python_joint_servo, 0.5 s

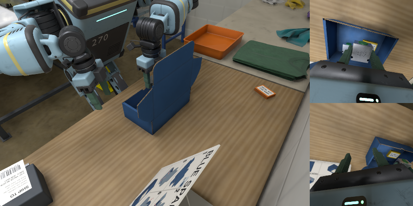R joints 130 72 -93 133 -88 84 -147, 409 -289 163, 18 9 -98, -47 88 -1, 66. L joints 127 -1 -96 84 -81 85 -97, 457 -83 135, 0 1 -100, 1 100 1, 51. Torso joints 387. Base. Camera 877 -552 595, -49 55 -68, 77 64 -4
right.servo_j([2.265, 1.262, -1.618, 2.314, -1.543, 1.466, -2.574])
right.gripper.move(0.066)
left.servo_j([2.220, -0.012, -1.677, 1.473, -1.406, 1.485, -1.684])
left.gripper.move(0.051)
torso.move(0.387)
base.move(0.000, 0.000, 0.000)

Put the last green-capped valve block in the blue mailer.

right.servo_j([2.265, 1.263, -1.618, 2.315, -1.543, 1.465, -2.574])
left.servo_j([2.089, -0.177, -1.759, 1.294, -1.497, 1.397, -1.703])
left.gripper.move(0.045)
